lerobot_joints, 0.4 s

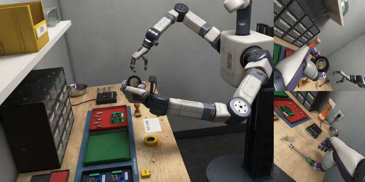R joints -44 137 45 105 89 -47 53, 594 -214 140, 0 1 -100, 99 12 0, 54, tips 15 12 124, 21 81 126, 4 81 125, -12 82 122, -27 84 109. L joints 61 42 -36 63 136 -59 19, 684 224 230, -17 -98 4, -98 18 0, 54, tips 15 -11 124, 24 -80 125, 6 -80 125, -11 -43 56, -22 -42 51. Torso joints 643. Base. Camera 798 1356 684, -10 -91 -40, -98 15 -9
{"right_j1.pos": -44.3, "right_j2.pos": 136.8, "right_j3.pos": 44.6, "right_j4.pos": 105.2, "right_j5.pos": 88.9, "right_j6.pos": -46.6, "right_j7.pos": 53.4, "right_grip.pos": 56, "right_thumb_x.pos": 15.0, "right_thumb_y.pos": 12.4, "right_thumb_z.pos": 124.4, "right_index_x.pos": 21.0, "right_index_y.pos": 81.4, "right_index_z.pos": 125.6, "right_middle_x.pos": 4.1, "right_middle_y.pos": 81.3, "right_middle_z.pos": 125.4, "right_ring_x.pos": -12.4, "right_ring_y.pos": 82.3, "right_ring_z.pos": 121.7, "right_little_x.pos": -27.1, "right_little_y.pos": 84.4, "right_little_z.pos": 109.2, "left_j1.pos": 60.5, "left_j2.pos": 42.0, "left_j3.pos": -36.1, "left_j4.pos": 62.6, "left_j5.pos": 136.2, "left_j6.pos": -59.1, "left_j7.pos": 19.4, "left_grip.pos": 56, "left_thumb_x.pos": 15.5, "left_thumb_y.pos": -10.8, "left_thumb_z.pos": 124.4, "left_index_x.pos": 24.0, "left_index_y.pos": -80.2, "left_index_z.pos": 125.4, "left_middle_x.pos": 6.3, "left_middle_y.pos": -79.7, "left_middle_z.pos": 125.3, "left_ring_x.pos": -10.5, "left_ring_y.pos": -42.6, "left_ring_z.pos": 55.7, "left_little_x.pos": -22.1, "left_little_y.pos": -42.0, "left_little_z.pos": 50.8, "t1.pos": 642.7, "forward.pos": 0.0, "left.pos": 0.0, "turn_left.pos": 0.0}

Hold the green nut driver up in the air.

{"right_j1.pos": -47.8, "right_j2.pos": 135.2, "right_j3.pos": 38.8, "right_j4.pos": 106.6, "right_j5.pos": 77.7, "right_j6.pos": -44.0, "right_j7.pos": 65.9, "right_grip.pos": 57, "right_thumb_x.pos": 15.1, "right_thumb_y.pos": 11.7, "right_thumb_z.pos": 124.3, "right_index_x.pos": 21.0, "right_index_y.pos": 81.6, "right_index_z.pos": 125.6, "right_middle_x.pos": 4.0, "right_middle_y.pos": 81.1, "right_middle_z.pos": 125.3, "right_ring_x.pos": -12.4, "right_ring_y.pos": 82.1, "right_ring_z.pos": 121.7, "right_little_x.pos": -27.0, "right_little_y.pos": 85.0, "right_little_z.pos": 109.0, "left_j1.pos": 60.5, "left_j2.pos": 42.0, "left_j3.pos": -36.1, "left_j4.pos": 62.7, "left_j5.pos": 136.2, "left_j6.pos": -59.1, "left_j7.pos": 19.4, "left_grip.pos": 41, "left_thumb_x.pos": 17.5, "left_thumb_y.pos": -33.8, "left_thumb_z.pos": 121.4, "left_index_x.pos": 22.5, "left_index_y.pos": -69.8, "left_index_z.pos": 124.4, "left_middle_x.pos": 6.3, "left_middle_y.pos": -68.5, "left_middle_z.pos": 123.0, "left_ring_x.pos": -10.3, "left_ring_y.pos": -42.5, "left_ring_z.pos": 55.8, "left_little_x.pos": -21.7, "left_little_y.pos": -42.0, "left_little_z.pos": 50.8, "t1.pos": 642.8, "forward.pos": 0.0, "left.pos": 0.0, "turn_left.pos": 0.0}
